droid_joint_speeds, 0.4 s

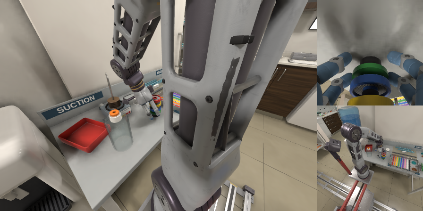R joints 20 -2 132 -25 57 26, 591 -195 29, -18 -31 -93, 86 -51 0, 52, tips 18 -34 147, 18 34 146, -18 33 147, -18 -34 147. Torso joints 218. Base. Camera 304 120 358, 51 -65 -57, -79 -61 0

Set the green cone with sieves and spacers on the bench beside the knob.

[0.00, 0.01, 0.02, -0.01, -0.03, 0.01, 0.34, 0.000, -0.030, 0.002, 0.000, 0.030, 0.000, 0.000, 0.047, 0.020, 0.000, -0.047, 0.021, 0.000, 0.000, 0.000, 0.000]
